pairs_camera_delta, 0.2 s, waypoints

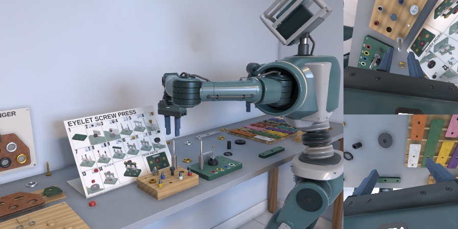R 436 -37 1677, 4 97 22, 59 -20 78, 110. L 4 72 1259, 3 97 23, -81 -11 58, 33. Base. Camera 540, -3 -97 -22

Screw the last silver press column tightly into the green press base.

R: position x=+1 y=+0 z=+0 rotation rx=-0.2 ry=-0.1 rz=+0.8 | L: position x=+1 y=+19 z=+4 rotation rx=+0.0 ry=+0.0 rz=+0.1 | base forward=+0 left=+0 turn_left=+0.0
